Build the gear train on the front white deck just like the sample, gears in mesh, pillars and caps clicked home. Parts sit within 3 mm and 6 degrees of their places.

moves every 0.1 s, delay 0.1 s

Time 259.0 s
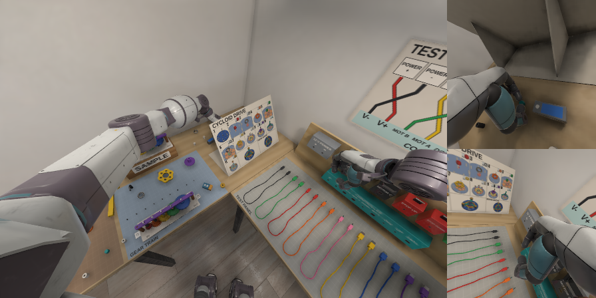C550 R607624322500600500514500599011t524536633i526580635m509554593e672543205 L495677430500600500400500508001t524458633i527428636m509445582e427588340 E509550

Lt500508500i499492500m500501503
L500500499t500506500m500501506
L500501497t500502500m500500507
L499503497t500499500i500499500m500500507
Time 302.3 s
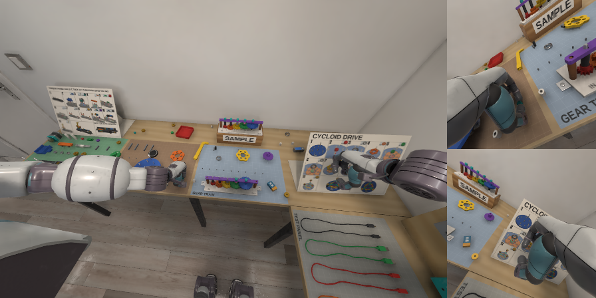C550 R607624321500600500514500599011t524536633i526580635m509554593e672543205 L447678347500600500491500400000t524458634i527428636m509446593e346572287 E509550

Lt500497498m500501496
Lt501496499i501503499
L500499500m500500496
L500495500m500500496
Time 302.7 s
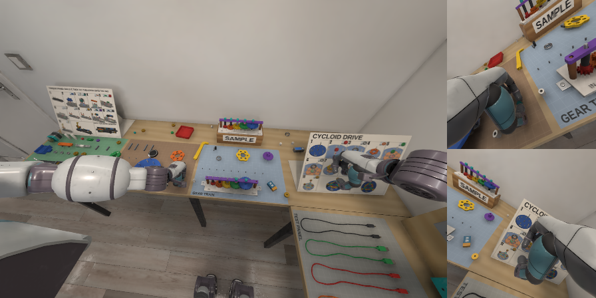C550 R607624321500600500514500599011t524536633i526580635m509554593e672543205 L447678347500600500491500400000t524457633i528428635m509447588e346571286 E509550

L500488500i500504499m500500496
L500473500t500497499m500500496
L500461500t500496499m500500496
L500461500
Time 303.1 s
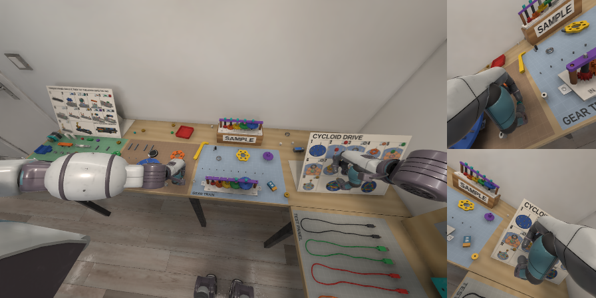C550 R607624321500600500514500599011t524536633i526580635m509554593e672543204 L447668347500600501491501400000t524457633i527429636m509447583e344567284 E509550

L500470499i501504498m500499497
L500484499e498490500
Le500494502
L500500501m500498498
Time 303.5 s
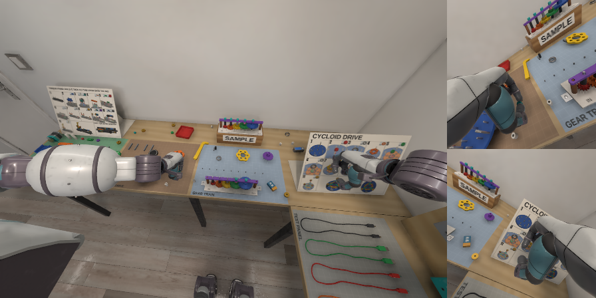C550 R607624321500600500514500599011t524536633i526580635m509554593e672543205 L447660346500600501491501400000t524457633i527429635m509446580e342563283 E509550

hold
L500499500t501495498i501505497m500499499
L500497500t501494498i501506497
L501495500
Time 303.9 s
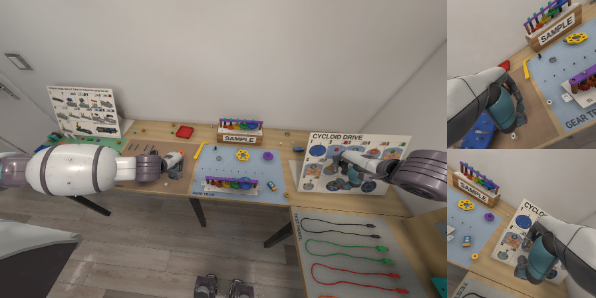C550 R607624321500600500514500599011t524536633i526580635m509554593e672543205 L447659346500600500491500400000t524457633i527429635m509444578e342563283 E509550

L506491500
L513487499
L524486497
L534488495
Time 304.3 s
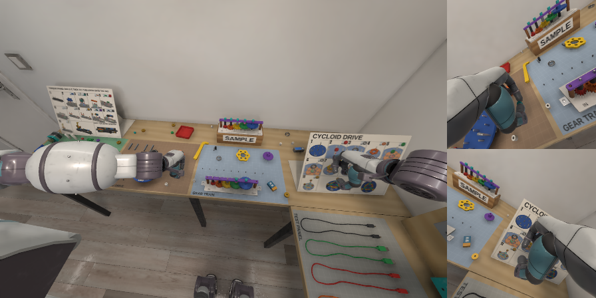C550 R607624322500600500514500599011t524536633i526580635m509554593e672543205 L452655346500600501491501400000t524457633i527429635m509444578e344564286 E509550

L546492493499501501500
L554496493e536523545
L558500492e543526547
L559500492e547527546
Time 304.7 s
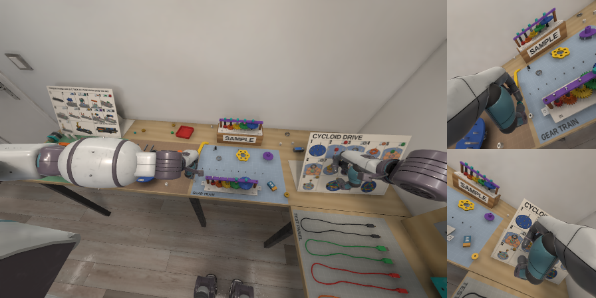C550 R607624322500600500514500599011t524536633i526580635m509554593e672543205 L472653343500600500490500400000t524457633i527429635m509444578e357573303 E509550

L558501491e550528543
L557501491500501500500e551526539
L552502493e549523532
L545504494e545520526
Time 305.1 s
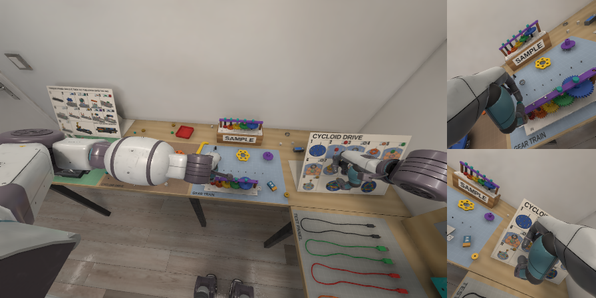C550 R607624322500600500514500599011t524536633i526580635m509554593e672543205 L495653340500600500489499401000t524457633i527429636m509444578e377583319 E509550

L533507495e534516517
L522507496e523512510
L511505498
L504504499
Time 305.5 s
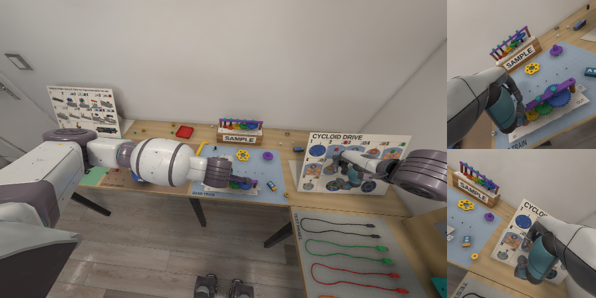C550 R607624322500600500514500599011t524536633i526580635m509554593e672543205 L505656338499600499489499401000t524457633i527429636m509444578e388589324 E509550

hold
hold
hold
L501503499
L501506498
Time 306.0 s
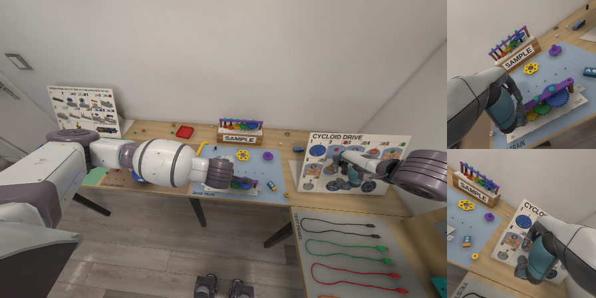C550 R607624322500600500514500599011t524536633i526580635m509554593e672543205 L506656338500600500489500401000t524457633i527429636m509444578e388589324 E509550

L501507498
L500507500501500499500
L500506500
L499505500500500500500
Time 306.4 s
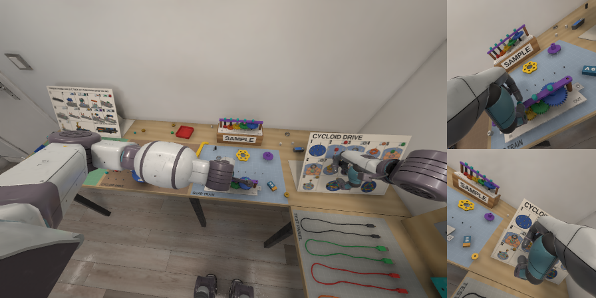C550 R607624322500600500514500599011t524536633i526580635m509554593e672543205 L506659338500600500489500401000t524457633i527429636m509444578e388591323 E509550

L500503500
hold
hold
hold
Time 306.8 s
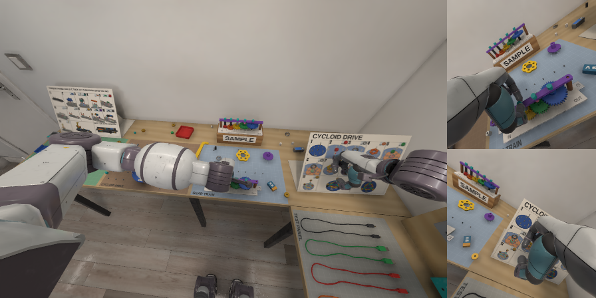C550 R607624321500600500514500599011t524536633i526580635m509554593e672543205 L506660338500600500489500401000t524457633i527428636m509444578e388591323 E509550

L500502499t502491496i502510495m500500501
L500504499t503487494i503514493
L500505499
L500506500i501514492
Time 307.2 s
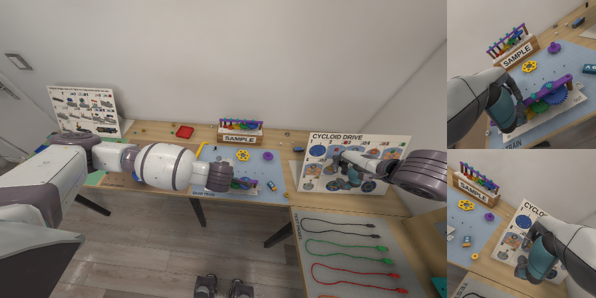C550 R607624322500600500514500599011t524536633i526580635m509554593e672543205 L506660338500600500489500401000t524456633i529429636m509444579e388591323 E509550

L500506500t503487494m500500499
hold
hold
hold
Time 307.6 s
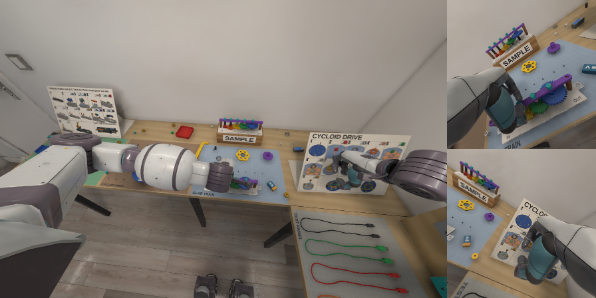C550 R607624322500600500514500599011t524536633i526580635m509554593e672543205 L506661338501600500489500401000t523457633i527429635m509444579e388592323 E509550

L499503499
L499501499
L499499499
L499497499
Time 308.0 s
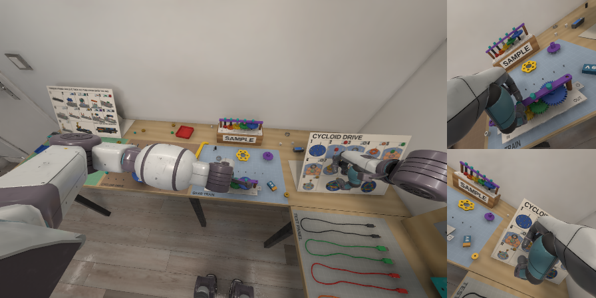C550 R607624321500600500514500599011t524536633i526580635m509554593e672543205 L506661338500600500489500401000t524457633i527429635m509444578e388592322 E509550

hold
hold
hold
hold
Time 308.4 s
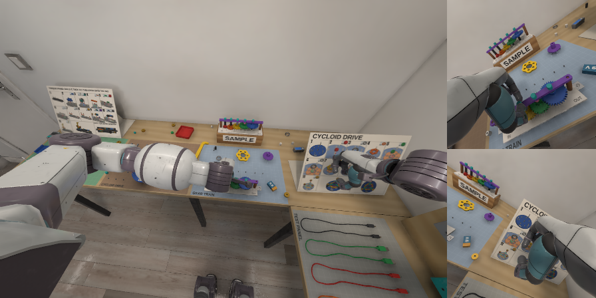C550 R607624322500600500514500599011t524536633i526580635m509554593e672543205 L506660338500600500489500401000t525457633i527428636m509444578e388592322 E509550

L500502500t502485493i503516491e501497502
L500504500t502483492i503517490
L500506500
L500507499i502517489
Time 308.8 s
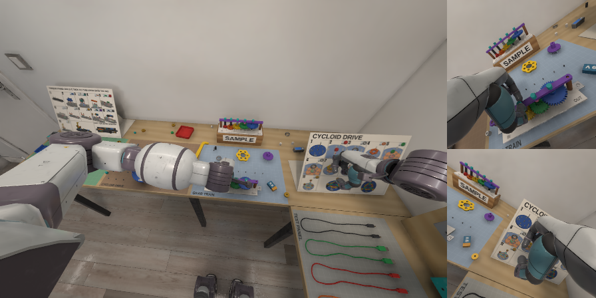C550 R607624322500600500514500599011t524536633i526580635m509554593e672543205 L506660338500600500489500401000t524456633i532430636m509444578e388591323 E509550

L500506500
Lt504485493i497511494
hold
L496502504t503486494i500510495
